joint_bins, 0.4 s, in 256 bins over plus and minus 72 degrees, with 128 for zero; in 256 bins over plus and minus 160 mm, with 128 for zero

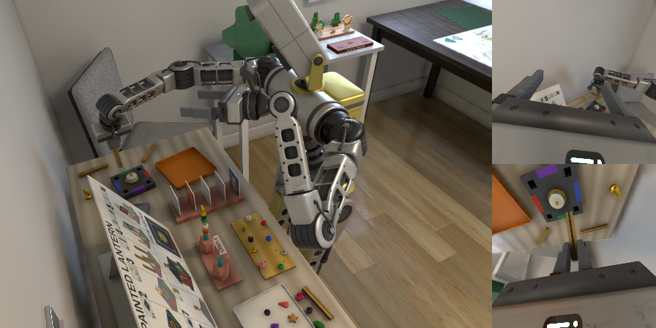R joints 90 28 -87 55 -114 100 -72, 600 -311 179, 6 -39 -92, 99 12 1, 14. L joints 72 39 -22 132 -121 76 25, 427 98 513, 78 -62 -7, -62 -76 -19, 110. Torso joints 468. Base. Camera 678 885 1003, -34 -69 -64, -89 45 -1

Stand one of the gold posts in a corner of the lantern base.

122 116 118 113 116 121 127 1 128 128 128 128 128 128 128 255 128 128 128 128
